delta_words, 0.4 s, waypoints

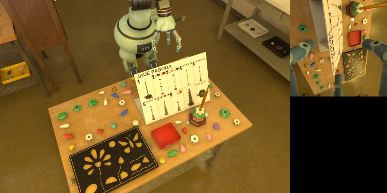R 96 652 792, 13 95 -28, -19 -25 -95, 99, tips 0 -57 147, 50 29 147, -50 28 147. Base. Camera 1029, -1 79 61, 100 2 0

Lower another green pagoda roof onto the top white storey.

R away 1 tipaway 0 close 1t500500500i500500500m500500500 B422524498
